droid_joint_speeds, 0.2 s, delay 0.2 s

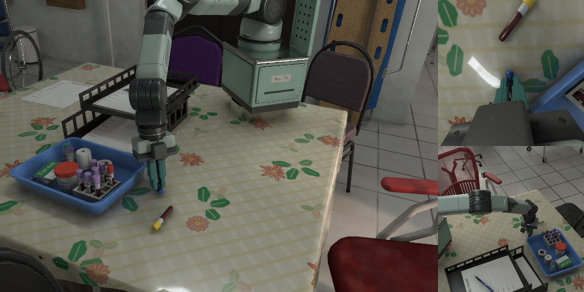R joints -16 79 41 66 -47 45 -35, 486 367 779, -1 18 -98, 100 9 1, 10. Camera 663 1093 1316, -37 -78 -50, -92 40 5

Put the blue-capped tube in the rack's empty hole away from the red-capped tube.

[0.00, -0.40, -0.28, 0.93, -0.18, -0.59, 0.53, 1.00]
